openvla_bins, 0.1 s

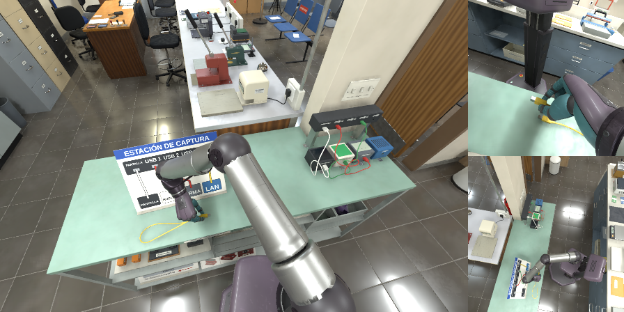R -133 245 780, 40 53 75, 16 76 -63, 1, tips 16 35 125, 16 58 126, 6 45 63, -10 42 56, -22 42 51. Base. Camera 1684, 0 -64 -77

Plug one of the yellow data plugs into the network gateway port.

129 128 128 128 128 128 0 128 128 128 128 128 128 128 128 128 128 128 128 128 128 128 132 119 128
